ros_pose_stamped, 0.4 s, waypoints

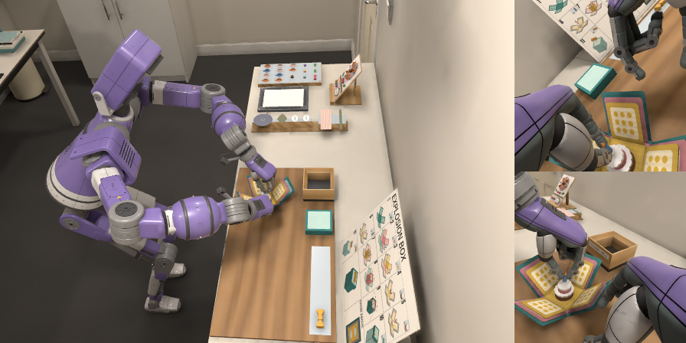R 552 -258 98, -21 37 -91, 87 50 0, 24, tips 15 20 124, 15 74 125, 6 43 74, -10 40 66. L 578 -137 71, 0 0 -100, -89 46 1, 0, tips 15 -38 123, 16 -56 125, 7 -45 63, -10 -42 56. Base. Camera 690 -1234 1269, -8 70 -71, 100 2 -10
right_pose: {position: {x: 0.5524, y: -0.2578, z: 0.0982}, orientation: {x: -0.487, y: -0.846, z: -0.110, w: 0.187}}
right_gripper: {position: 0.0241}
right_thumb: {thumb_x: 0.0152, thumb_y: 0.0196, thumb_z: 0.1240}
right_index: {index_x: 0.0151, index_y: 0.0742, index_z: 0.1253}
right_middle: {middle_x: 0.0061, middle_y: 0.0432, middle_z: 0.0740}
right_ring: {ring_x: -0.0098, ring_y: 0.0400, ring_z: 0.0661}
left_pose: {position: {x: 0.5778, y: -0.1369, z: 0.0705}, orientation: {x: 0.520, y: -0.854, z: -0.003, w: 0.001}}
left_gripper: {position: 0.0000}
left_thumb: {thumb_x: 0.0152, thumb_y: -0.0383, thumb_z: 0.1234}
left_index: {index_x: 0.0162, index_y: -0.0555, index_z: 0.1247}
left_middle: {middle_x: 0.0067, middle_y: -0.0451, middle_z: 0.0625}
left_ring: {ring_x: -0.0099, ring_y: -0.0425, ring_z: 0.0557}
base: {forward: 0.0000, left: 0.0000, turn_left: 0.000}

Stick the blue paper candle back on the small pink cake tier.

right_gripper: {position: 0.0240}
right_thumb: {thumb_x: 0.0144, thumb_y: 0.0191, thumb_z: 0.1240}
right_index: {index_x: 0.0151, index_y: 0.0736, index_z: 0.1253}
right_middle: {middle_x: 0.0060, middle_y: 0.0433, middle_z: 0.0742}
right_ring: {ring_x: -0.0098, ring_y: 0.0400, ring_z: 0.0662}
left_pose: {position: {x: 0.5782, y: -0.1338, z: 0.0625}, orientation: {x: 0.520, y: -0.854, z: -0.003, w: 0.000}}
left_thumb: {thumb_x: 0.0162, thumb_y: -0.0471, thumb_z: 0.1205}
left_index: {index_x: 0.0173, index_y: -0.0466, index_z: 0.1215}
left_middle: {middle_x: 0.0067, middle_y: -0.0451, middle_z: 0.0624}
left_ring: {ring_x: -0.0098, ring_y: -0.0425, ring_z: 0.0556}
